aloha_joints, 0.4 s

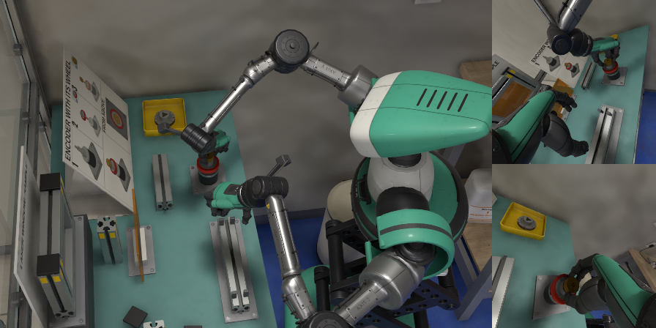R joints 121 22 -121 83 104 -107 162, 508 -180 112, 0 0 -100, -35 -94 0, 26, tips 16 27 124, 24 69 125, 5 66 125, -10 43 56, -22 42 51. L joints 100 51 -75 125 76 -77 46, 440 65 203, 0 0 -100, -87 50 0, 68, tips 15 -5 125, 24 -88 126, 6 -88 126, -10 -40 66, -21 -39 60. Torso joints 241. Base. Camera 437 942 1502, -2 -62 -78, -100 -2 4
[1.751, 0.892, -1.301, 2.187, 1.323, -1.348, 0.805, 0.71, 0.015, -0.005, 0.125, 0.024, -0.088, 0.126, 0.006, -0.088, 0.126, -0.010, -0.040, 0.066, -0.021, -0.039, 0.060, 2.105, 0.382, -2.116, 1.452, 1.807, -1.874, 2.821, 0.27, 0.016, 0.027, 0.124, 0.024, 0.069, 0.125, 0.005, 0.066, 0.125, -0.010, 0.043, 0.056, -0.022, 0.042, 0.051, 0.241, 0.000, 0.000, 0.000]

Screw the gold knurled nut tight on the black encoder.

[1.753, 0.891, -1.300, 2.187, 1.324, -1.351, 0.806, 0.71, 0.015, -0.005, 0.125, 0.024, -0.088, 0.126, 0.006, -0.088, 0.126, -0.010, -0.040, 0.066, -0.021, -0.039, 0.060, 2.189, 0.487, -2.137, 1.723, 1.565, -1.721, 2.478, 0.36, 0.016, 0.021, 0.124, 0.024, 0.074, 0.125, 0.006, 0.072, 0.125, -0.010, 0.042, 0.057, -0.021, 0.042, 0.051, 0.240, 0.000, 0.000, 0.000]
